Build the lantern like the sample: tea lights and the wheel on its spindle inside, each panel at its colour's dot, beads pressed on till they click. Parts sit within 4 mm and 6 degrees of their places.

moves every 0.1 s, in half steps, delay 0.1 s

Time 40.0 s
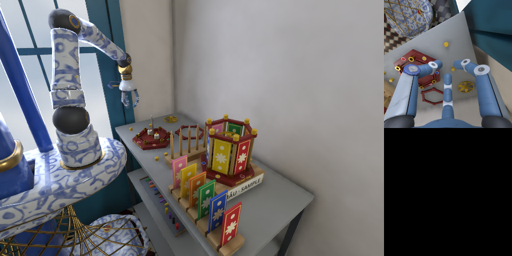C527 R412596506499600499533501594027t500479646i519511646m482510647e387495439

R581538554502508499500
R582540556502508499500e530554570
R579540556503506500500e535558566
R579542556503506500500
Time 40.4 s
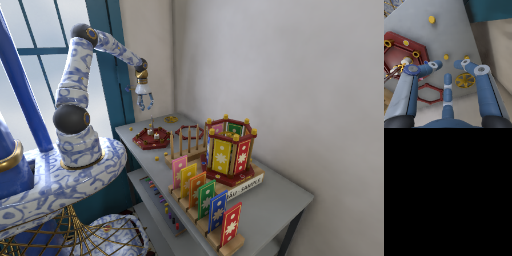C527 R430604519499600499539501592027t500479646i519511646m482510647e393506456

R579542556502506499500
R578542557502506499500
R576542555503506498500
R574542555
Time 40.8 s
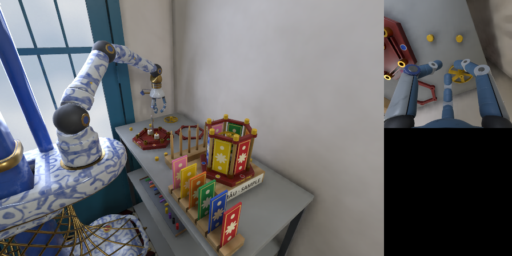C527 R447614531499600499543501590027t500479646i519511646m482510647e404522469

R566538551502502499500
R552528539502502499500
R534518525
R517508512
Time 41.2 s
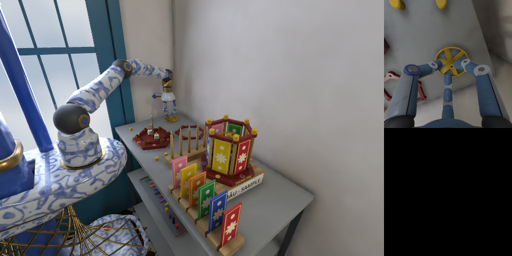C527 R461622541499600499545501589027t500479646i519511646m482510647e418541476

hold
hold
hold
R500514503
